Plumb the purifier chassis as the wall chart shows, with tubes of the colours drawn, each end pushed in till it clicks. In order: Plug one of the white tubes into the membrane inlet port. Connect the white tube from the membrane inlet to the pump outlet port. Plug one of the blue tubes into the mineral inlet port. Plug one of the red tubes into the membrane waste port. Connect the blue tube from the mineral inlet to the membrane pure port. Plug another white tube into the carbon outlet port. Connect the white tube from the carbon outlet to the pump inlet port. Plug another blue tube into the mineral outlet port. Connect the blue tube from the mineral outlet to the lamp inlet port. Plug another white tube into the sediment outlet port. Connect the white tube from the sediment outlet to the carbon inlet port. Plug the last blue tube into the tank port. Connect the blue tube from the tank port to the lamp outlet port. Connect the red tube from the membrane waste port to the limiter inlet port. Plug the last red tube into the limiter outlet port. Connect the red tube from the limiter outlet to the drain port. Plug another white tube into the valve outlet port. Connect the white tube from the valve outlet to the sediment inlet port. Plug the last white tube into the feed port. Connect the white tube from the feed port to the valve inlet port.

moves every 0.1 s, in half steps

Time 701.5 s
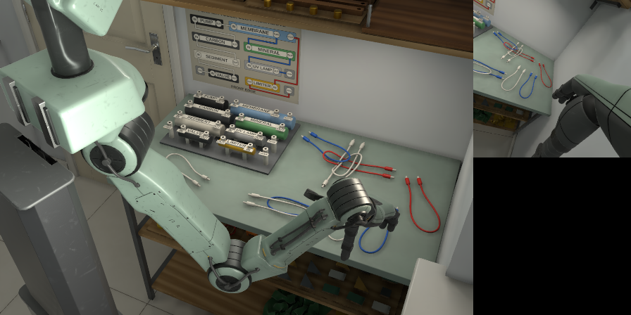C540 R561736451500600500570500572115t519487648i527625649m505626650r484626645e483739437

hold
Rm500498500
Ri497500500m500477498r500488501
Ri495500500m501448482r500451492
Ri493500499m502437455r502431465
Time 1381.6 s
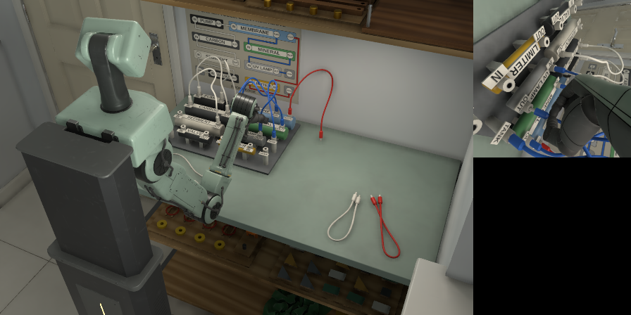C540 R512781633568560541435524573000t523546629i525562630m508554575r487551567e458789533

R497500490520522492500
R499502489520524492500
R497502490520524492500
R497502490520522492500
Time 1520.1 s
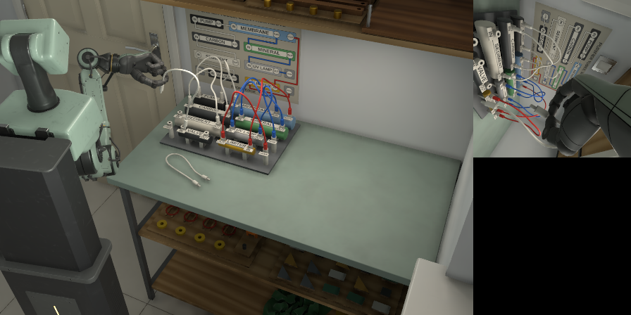C540 R430734630580531449554500584000t525546630i528563631m508554576r486552567e378769570

hold
hold
hold
hold
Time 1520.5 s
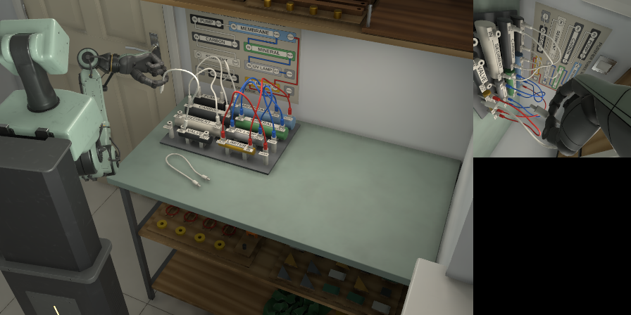C540 R430734630580531449554500584000t525546630i528563631m508554576r486552567e378769570

hold
hold
hold
hold
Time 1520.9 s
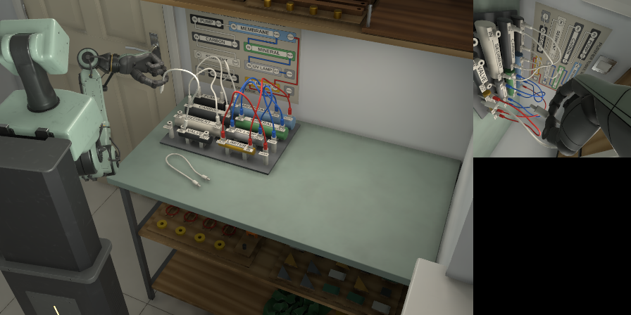C540 R430734630580531449554500584000t525546630i528563631m508554576r486552567e378769570

hold
hold
hold
hold
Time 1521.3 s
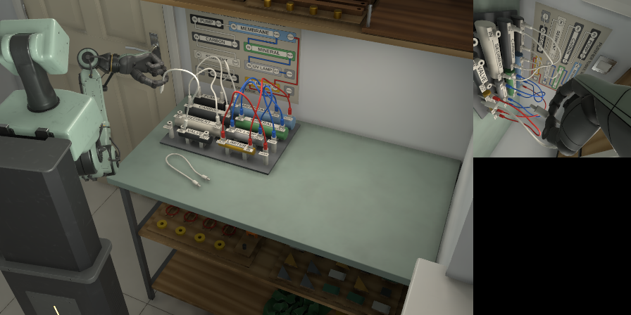C540 R430734630580531449554500584000t525546630i528563631m508554576r486552567e378769570

hold
hold
hold
hold
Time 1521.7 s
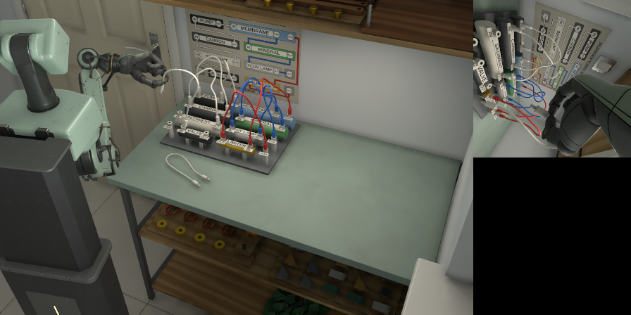C540 R430734630580531449554500584000t525546630i528563631m508554576r486552567e378769570

hold
hold
hold
hold
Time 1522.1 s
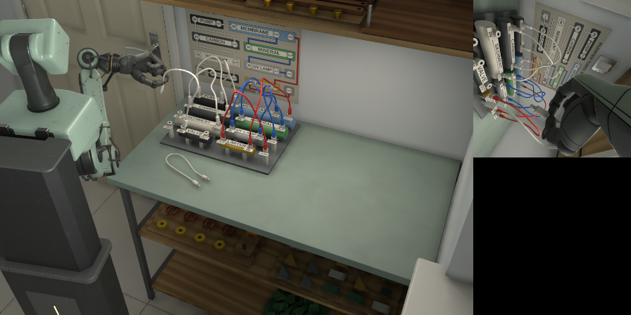C540 R430734630580531449554500584000t525546630i528563631m508554576r486552567e378769570

hold
hold
hold
hold
hold
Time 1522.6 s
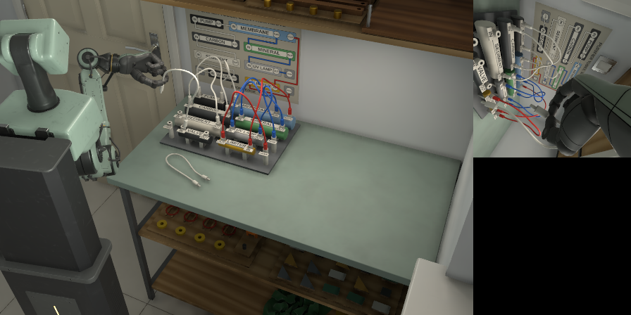C540 R430734630580531449554500584000t525546630i528563631m508554576r486552567e378769570

hold
hold
hold
hold
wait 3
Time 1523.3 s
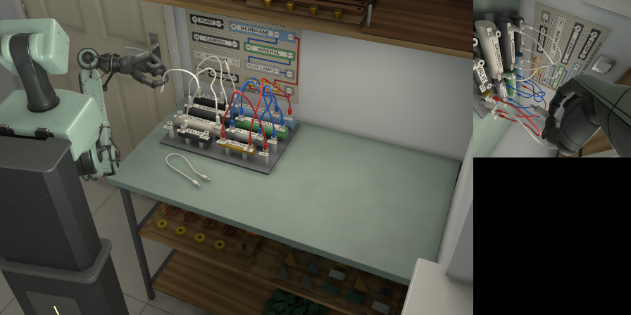C540 R430734630580531449554500584000t525546630i528563631m508554576r486552567e378769570

hold
hold
hold
hold
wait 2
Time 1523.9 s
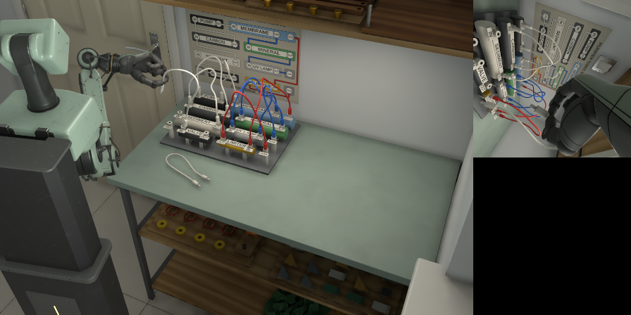C540 R430734630580531449554500584000t525546630i528563631m508554576r486552567e378769570

hold
hold
hold
hold
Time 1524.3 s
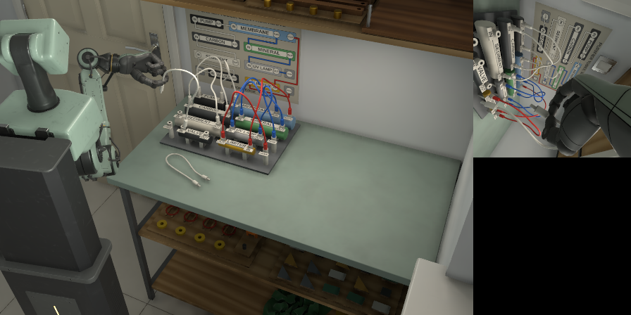C540 R430734630580531449554500584000t525546630i528563631m508554576r486552567e378769570

hold
hold
hold
hold
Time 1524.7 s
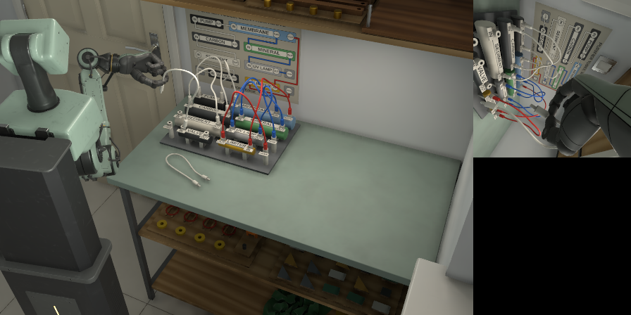C540 R430734630580531449554500584000t525546630i528563631m508554576r486552567e378769570

hold
hold
hold
hold
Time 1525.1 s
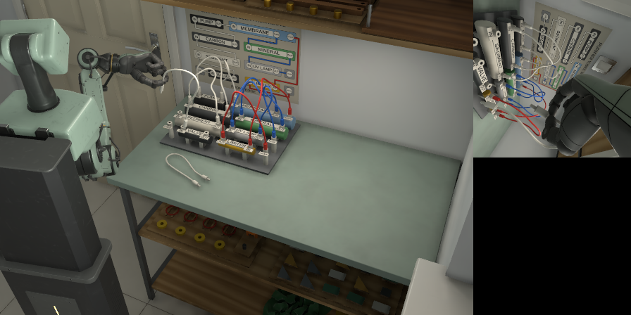C540 R430734630580531449554500584000t525546630i528563631m508554576r486552567e378769570

hold
hold
hold
hold
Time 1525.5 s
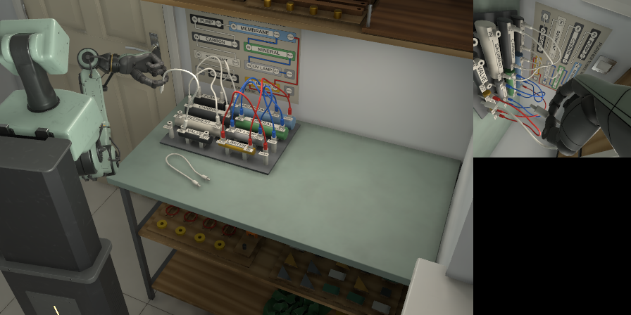C540 R430734630580531449554500584000t525546630i528563631m508554576r486552567e378769570

hold
hold
hold
hold
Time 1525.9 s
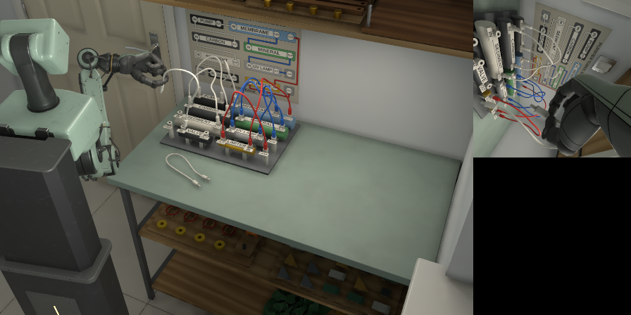C540 R430734630580531449554500584000t525546630i528563631m508554576r486552567e378769570

hold
hold
hold
hold
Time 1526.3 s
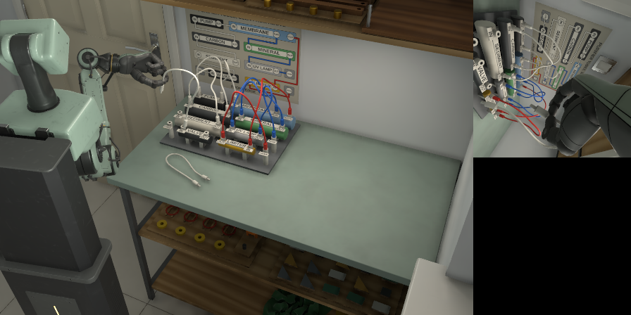C540 R430734630580531449554500584000t525546630i528563631m508554576r486552567e378769570

hold
hold
hold
hold
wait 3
